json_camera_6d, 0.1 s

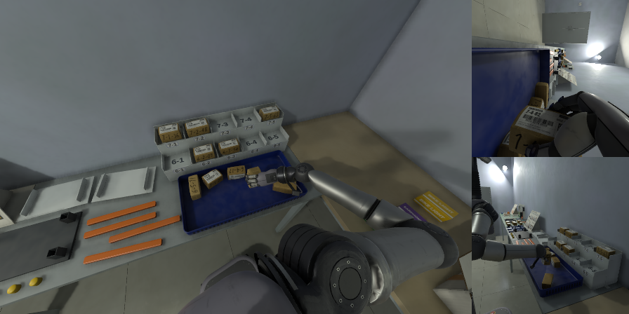R 79 94 664, -42 3 91, -88 22 -42, 47, tips 13 8 105, 18 67 106, 3 68 105, -10 69 102. Base. Head -29 52. Camera 686, 0 -62 -79
{"arm": {"position": [0.079, 0.094, 0.664], "rotation": [0.216, 0.974, 0.065, -0.880, 0.223, -0.419], "gripper": 0.047, "thumb": [0.013, 0.008, 0.105], "index": [0.018, 0.067, 0.106], "middle": [0.003, 0.068, 0.105], "ring": [-0.010, 0.069, 0.102]}, "base": [0.000, 0.000, 0.000], "head": [-0.507, 0.907]}

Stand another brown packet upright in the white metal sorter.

{"arm": {"position": [0.073, 0.021, 0.672], "rotation": [0.001, 0.964, -0.266, -0.942, -0.088, -0.325], "gripper": 0.032, "thumb": [0.012, 0.023, 0.103], "index": [0.017, 0.060, 0.104], "middle": [0.004, 0.062, 0.104], "ring": [-0.011, 0.068, 0.102]}, "base": [0.000, 0.000, 0.000], "head": [-0.506, 0.907]}
